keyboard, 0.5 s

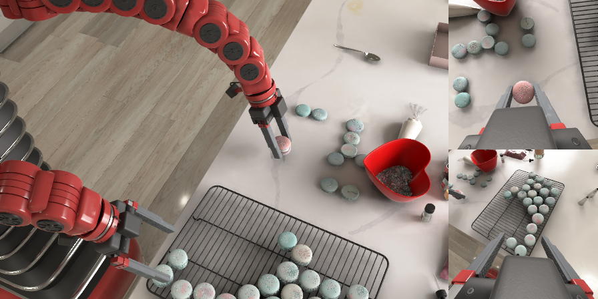R -130 832 462, 59 81 7, -5 13 -99, 80. L 104 943 795, 33 93 -18, -48 0 -88, 43. Camera 988, -2 77 64, 100 3 0

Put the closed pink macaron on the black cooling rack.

L> a50 r8 s94 x3
